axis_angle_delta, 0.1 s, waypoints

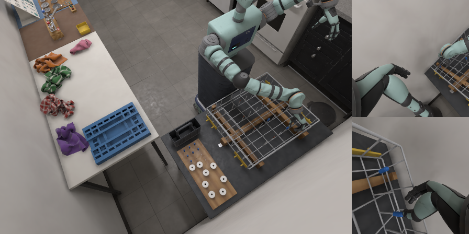R 688 -80 999, 9 -34 -94, 97 26 0, 19, tips 8 25 104, 20 56 105, 6 56 105. L 434 154 1366, 0 0 -100, -100 0 0, 81, tips 13 10 103, 18 -89 104, 3 -90 105. Base. Camera 773 -806 2101, -42 16 -89, 52 85 -10

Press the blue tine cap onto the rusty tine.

right position: 0.3 -0.6 0.4; rotation: 0.91 -0.37 0.20 0.4; gripper: 2.2; thumb: 1.3 -0.4 0.2; index: 0.0 -0.1 0.0; middle: 0.0 0.0 0.0
left position: 0.4 -0.1 -0.1; rotation: 0.13 0.99 -0.05 0.3
base: 0.0 0.0 0.0
